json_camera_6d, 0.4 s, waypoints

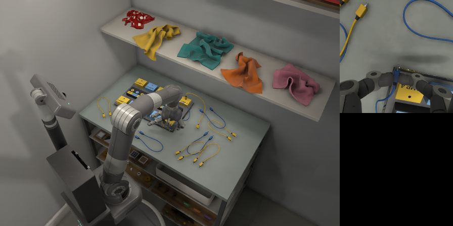R 10 86 1710, -1 67 74, -94 -26 22, 5, tips 0 -16 157, 30 126 156, 0 12 159, -30 129 153. Base. Camera 1381, 0 -67 -74
{"arm": {"position": [0.010, 0.086, 1.710], "rotation": [-0.344, 0.696, -0.631, -0.939, -0.263, 0.222], "gripper": 0.005, "thumb": [0.000, -0.016, 0.157], "index": [0.030, 0.126, 0.156], "middle": [0.000, 0.012, 0.159], "ring": [-0.030, 0.129, 0.153]}, "base": [0.000, 0.000, 0.000]}

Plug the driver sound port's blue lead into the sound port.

{"arm": {"position": [-0.010, 0.002, 1.714], "rotation": [-0.633, 0.709, -0.311, -0.759, -0.487, 0.433], "gripper": 0.000, "thumb": [0.000, -0.007, 0.151], "index": [0.030, 0.126, 0.155], "middle": [0.000, -0.003, 0.150], "ring": [-0.030, 0.129, 0.153]}, "base": [0.000, 0.000, 0.000]}
